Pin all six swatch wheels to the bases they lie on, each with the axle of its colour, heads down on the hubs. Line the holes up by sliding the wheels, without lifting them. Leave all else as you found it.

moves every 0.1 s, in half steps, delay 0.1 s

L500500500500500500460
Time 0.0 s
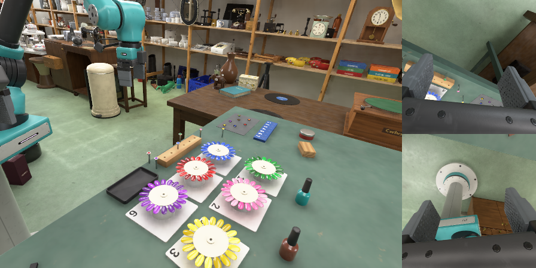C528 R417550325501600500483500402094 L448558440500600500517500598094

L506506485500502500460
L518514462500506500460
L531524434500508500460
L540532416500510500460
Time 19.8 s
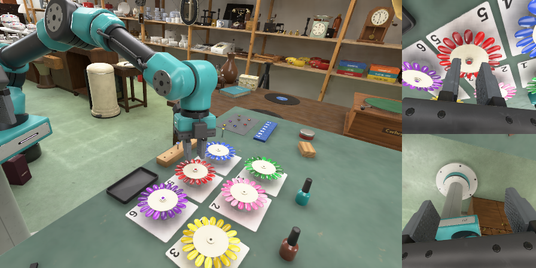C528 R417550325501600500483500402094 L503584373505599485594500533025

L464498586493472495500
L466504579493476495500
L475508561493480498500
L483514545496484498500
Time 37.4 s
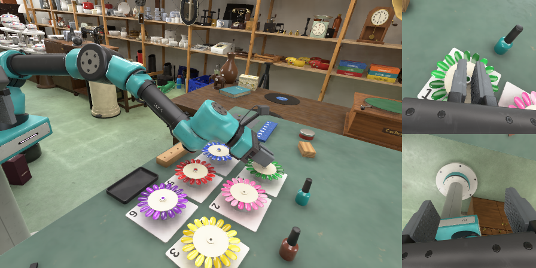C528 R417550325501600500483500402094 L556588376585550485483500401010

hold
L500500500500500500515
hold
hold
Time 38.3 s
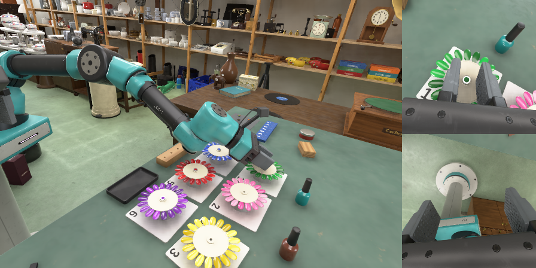C528 R417550325501600500483500402094 L555588376585550485483500401025

L462464549499494506500
L442484571502492509500
L430494588502492509500
L422500594500492510500
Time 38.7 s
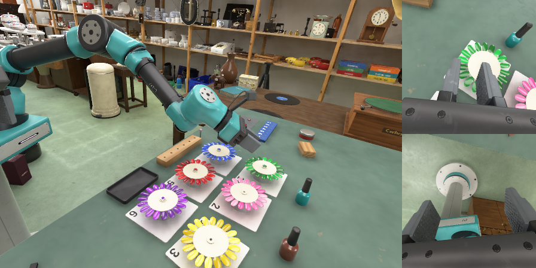C528 R417550325501600500483500402094 L546581388584553489487500401025

L418502602500492513500
L417502601500490513500
L421502596502490512500
L425504592502492512500
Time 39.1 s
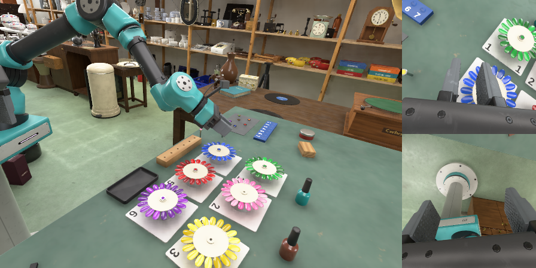C528 R417550325501600500483500402094 L528581409580559495494499400025

L435506581500492510500
L445510568501492507500
L459514548501494507500
L474518534
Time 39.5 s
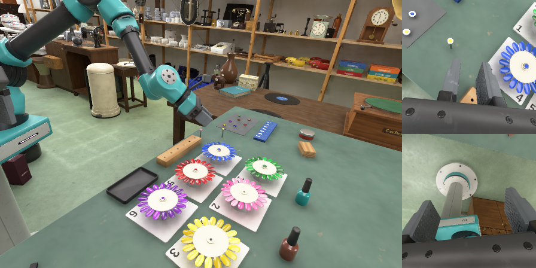C528 R417550325501600500483500402094 L514583426577564500500500400025

L485514520
hold
L499500498501500502500
hold
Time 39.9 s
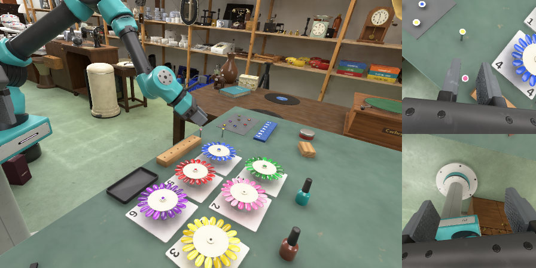C528 R417550325501600500483500402094 L511585429576565500501500400025

hold
L503516500
L504532502
L503530503
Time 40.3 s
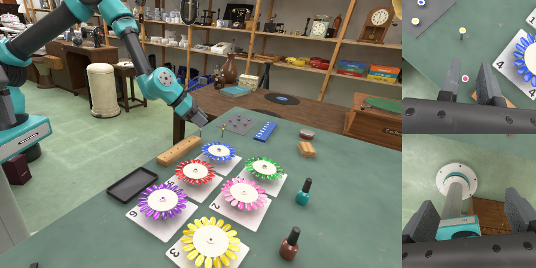C528 R417550325501600500483500402094 L512587429575566501501500400025

L501518502
L500512500
hold
L500502500
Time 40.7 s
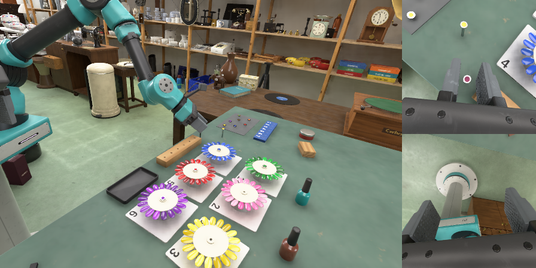C528 R417550325501600500483500402094 L512591429576566501501500400025

L500502500500500500475
L500500500
hold
hold
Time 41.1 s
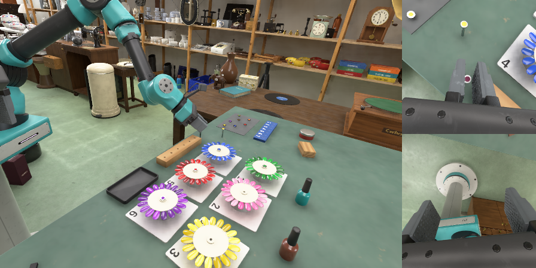C528 R417550325501600500483500402094 L512591429576565501501500400012

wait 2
L500498500
L500490500
L500478500
L500462500
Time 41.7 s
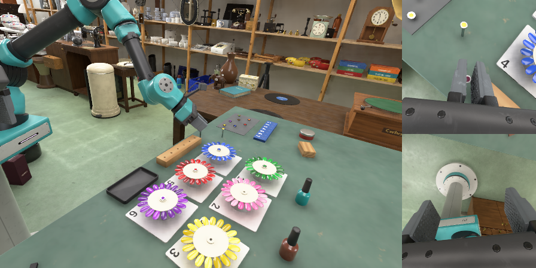C528 R417550325501600500483500402094 L512590429576565501501500400011

L500450500
L500450500
L500458500
L500476500
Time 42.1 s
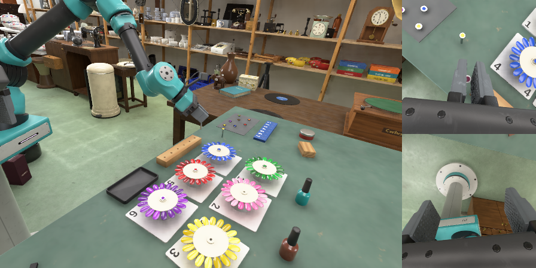C528 R417550325501600500483500402094 L512581429576566501501500400011

hold
hold
L509498472500502500500
L517498442500506500500
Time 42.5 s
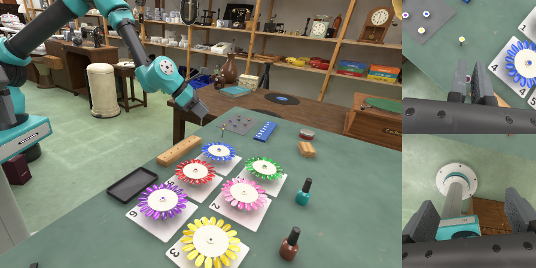C528 R417550325501600500483500402094 L512578429576566501501500400011

L524500416500508500500
L532500399500510500500
L534498387500512500500
L535498381499514498500
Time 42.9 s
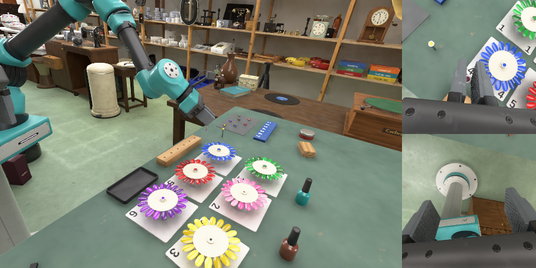C528 R417550325501600500483500402094 L517578412575566496495500400011

L536500376499514498500
L537500380500514500500
L537498374502514499500
L537496377500512497500
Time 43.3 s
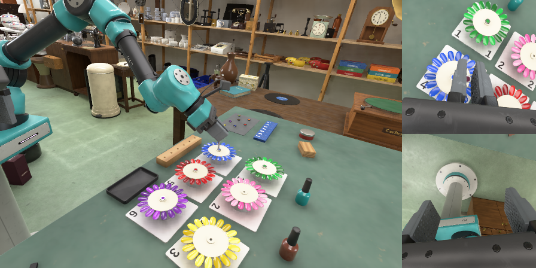C528 R417550325501600500483500402094 L525578386574566488484500401011

L534498390500512500500
L530498401500512500500
L526502415500508497500
L523506430500506497500
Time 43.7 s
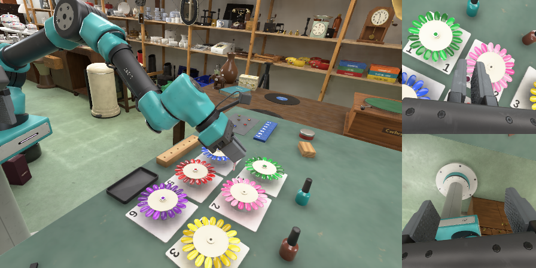C528 R417550325501600500483500402094 L533577361573566481475500403011

L516508451500506500500
L511510466500504500500
L506508482
hold
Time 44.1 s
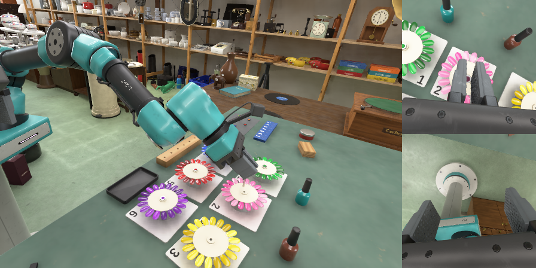C528 R417550325501600500483500402094 L537579349572566478471500404011

hold
L501500502
hold
L500500500
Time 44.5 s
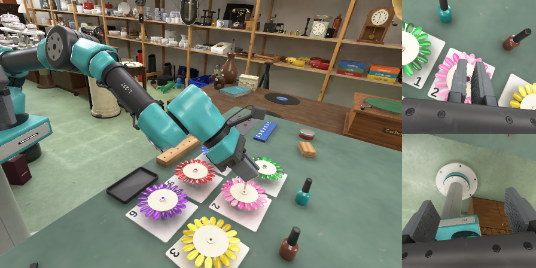C528 R417550325501600500483500402094 L537579349572565478471500404011

hold
L500504500
L500510500
L500510500
L500506500
